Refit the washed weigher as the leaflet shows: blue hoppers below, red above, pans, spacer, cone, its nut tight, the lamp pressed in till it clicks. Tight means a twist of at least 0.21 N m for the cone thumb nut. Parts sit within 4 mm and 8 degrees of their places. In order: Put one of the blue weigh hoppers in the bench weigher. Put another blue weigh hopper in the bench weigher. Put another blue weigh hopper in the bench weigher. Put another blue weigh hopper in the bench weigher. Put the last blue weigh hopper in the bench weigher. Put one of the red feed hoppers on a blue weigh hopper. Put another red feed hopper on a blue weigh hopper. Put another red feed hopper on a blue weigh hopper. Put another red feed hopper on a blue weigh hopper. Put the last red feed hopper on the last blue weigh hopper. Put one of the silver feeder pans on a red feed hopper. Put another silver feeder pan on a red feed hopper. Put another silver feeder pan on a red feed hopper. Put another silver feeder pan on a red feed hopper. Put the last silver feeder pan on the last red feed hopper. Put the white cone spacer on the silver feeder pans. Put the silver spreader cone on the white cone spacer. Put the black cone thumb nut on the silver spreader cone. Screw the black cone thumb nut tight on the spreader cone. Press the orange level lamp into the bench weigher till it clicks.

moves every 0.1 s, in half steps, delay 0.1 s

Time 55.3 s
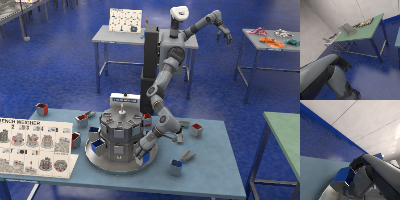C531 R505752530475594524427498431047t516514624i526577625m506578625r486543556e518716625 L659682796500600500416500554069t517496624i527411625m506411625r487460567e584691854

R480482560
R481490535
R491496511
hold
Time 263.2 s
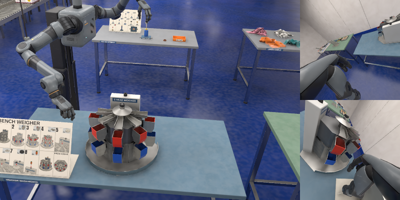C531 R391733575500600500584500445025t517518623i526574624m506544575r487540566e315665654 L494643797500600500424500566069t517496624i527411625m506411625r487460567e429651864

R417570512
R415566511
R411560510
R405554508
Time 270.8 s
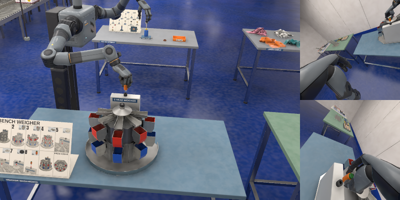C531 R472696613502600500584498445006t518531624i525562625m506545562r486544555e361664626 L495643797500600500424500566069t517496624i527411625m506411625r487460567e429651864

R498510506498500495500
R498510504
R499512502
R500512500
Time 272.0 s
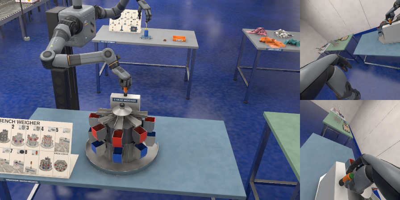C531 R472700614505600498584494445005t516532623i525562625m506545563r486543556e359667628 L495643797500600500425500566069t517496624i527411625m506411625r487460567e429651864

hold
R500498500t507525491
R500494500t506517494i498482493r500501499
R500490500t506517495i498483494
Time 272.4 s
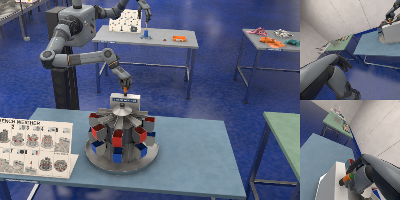C531 R472700614505600498584494445005t515532623i525562625m506545563r486543556e359666628 L494643797500600500424500566069t517496624i527411625m506411625r487460567e429651864

hold
Rr500500501
hold
hold
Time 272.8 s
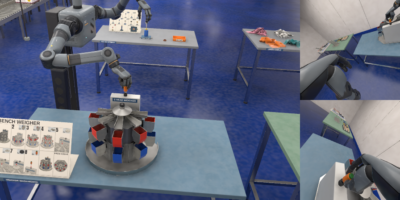C531 R472698614505600498584494445006t517531624i525562625m506545563r486544556e359666628 L494643797500600500424500566069t517496624i527411625m506411625r487460567e429651864

R500500500501500503500
R501502498499500506500
R501504498499500506500
R499508497
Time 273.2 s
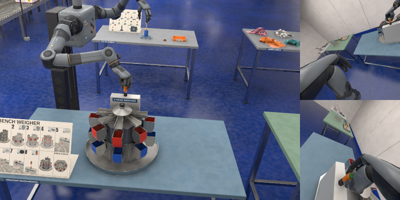C531 R472699614503600498584497445006t517531624i525562625m506545563r486543557e360665627 L494643797500600500424500566069t517496624i527411625m506411625r487460567e429651864

R499510497
R498512499
R500512500
R500512500
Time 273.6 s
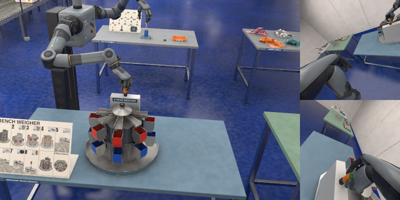C531 R472701614502600498584497445006t517531624i525562625m506545563r486543557e360666627 L494643797500600500424500566069t517496624i527411625m506411625r487460567e429651864

R499510502
R499506502
hold
hold
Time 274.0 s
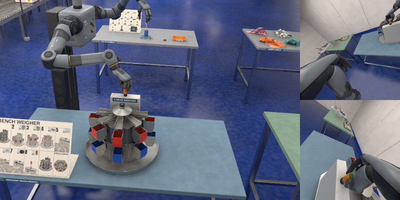C531 R472703614502600498584497445006t517531624i525562625m506545563r486543557e360667628 L494643797500600500424500566069t517496624i527411625m506411625r487460567e429651864

R500508500t503517494
R500514500t503519494i498481493
R500520500t504522492i498477490
R498524499t505526490i498474488
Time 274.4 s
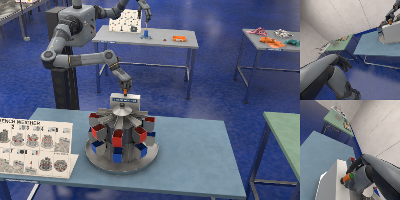C531 R472703614502600498584497445006t516532623i525562625m506545563r486543557e360667628 L494643798500600500424500566069t517496624i527411625m506411625r487460567e429651864

R499524497t506529488i498471486
Rt507532486i498468484
Rt508535484i497466481
hold
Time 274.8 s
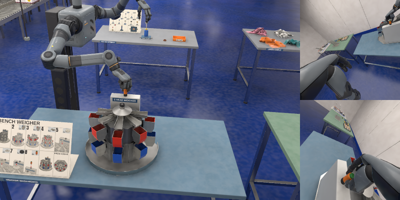C531 R472703614503600497584496445004t515533623i525562625m506545563r486543557e360667628 L494643798500600500425500566069t517496624i527411625m506411625r487460567e429651864

hold
R499516497
R499512497
R499504497
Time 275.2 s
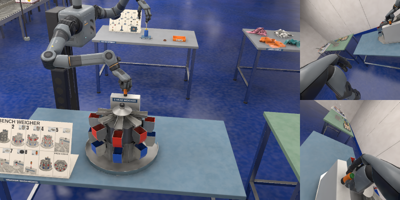C531 R472703614503600498584496445004t515533623i525562624m506545563r486543557e360667628 L494643798500600500424500566069t517496624i527411625m506411625r487460567e429651864

R499496497
R499494497
hold
hold
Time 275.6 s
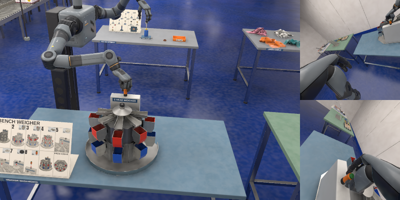C531 R472703614502600498584498445005t515532623i525561624m506545563r486543557e360667628 L495643797500600500424500566069t517496624i527411625m506411625r487460567e429651864

Rt507527489i498473487
R499492497t502510498i499490497
R499488497t500499500i500501500
R498480499t500499500i500501500
R498466499t500499499i500502499
R497456503t500499499
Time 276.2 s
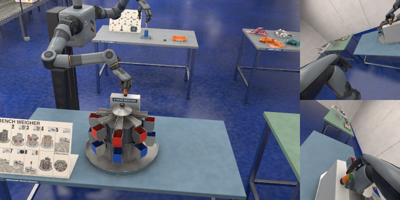C531 R472701614502600498584497445008t515530624i525564625m506545563r486543557e360666628 L495643797500600500424500566069t517496624i527411625m506411625r487460567e429651864

R489442511t500493500i500505500m500499502r500499501
R476434520t501488500i501511500m500499506r500498505
R461434531t501484501i501516501r500497506
R447444538t502483500i502518500m500500506r500498507
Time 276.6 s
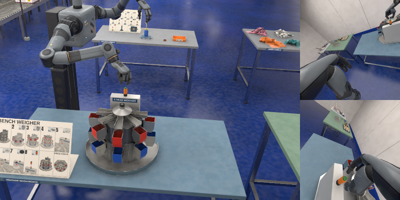C531 R470690616502600498584497445016t515525623i526569625m506544565r487542558e359663626 L495643797500600500425500566069t517496624i527411625m506411625r487460567e429651864

R447466538t501484500i501516500m500500506r500499505
R455484533i501509500m500500505r500500504
R477496518m500500504
R493500506
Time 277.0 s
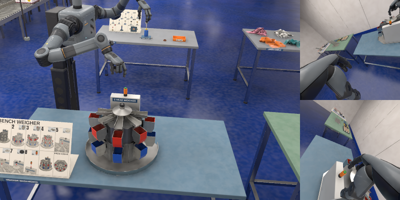C531 R459681624502600498584497445044t517506623i527588625m506544573r487540565e351663628 L494643797500600500425500566069t517496624i527411625m506411625r487460567e429651864

hold
R500502500
hold
hold
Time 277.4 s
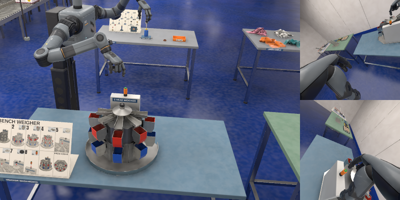C531 R458681624502600498584497445046t516504623i527589625m506544575r487541566e351664629 L495643797500600500424500566069t517496624i527411625m506411625r487460567e429651864

R499500502
hold
hold
hold
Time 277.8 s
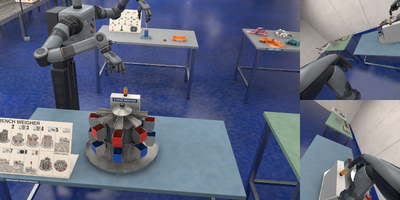C531 R458681625502600498584497445046t516504623i527589625m506544575r487541566e351664629 L494643797500600500424500566069t517496624i527411625m506411625r487460567e429651864

hold
hold
hold
hold
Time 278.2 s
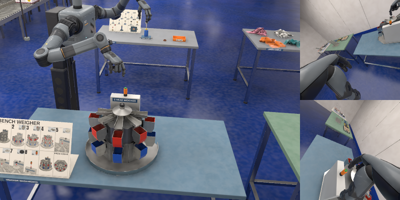C531 R458681625502600498584497445046t516504623i527589625m506544575r487541566e351664629 L494643797500600500424500566069t517496624i527411625m506411625r487460567e429651864

hold
hold
hold
hold
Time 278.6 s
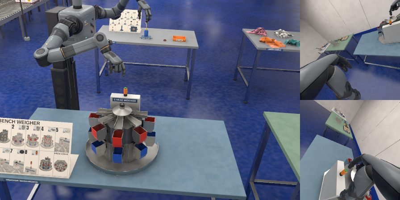C531 R458681625502600498584497445046t516504623i527589625m506544575r487541566e351664629 L494643797500600500424500566069t517496624i527411625m506411625r487460567e429651864

done
